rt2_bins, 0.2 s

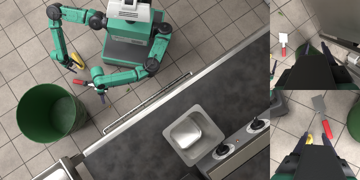R 306 -370 134, 12 43 -90, 91 -40 -7, 50. L 511 -86 441, 46 10 -88, 83 29 47, 45. Camera 610 134 1817, -13 -3 -99, -19 98 0

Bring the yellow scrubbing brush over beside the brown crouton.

0 98 116 127 116 127 90 95 128 128 128 128 128 128 113
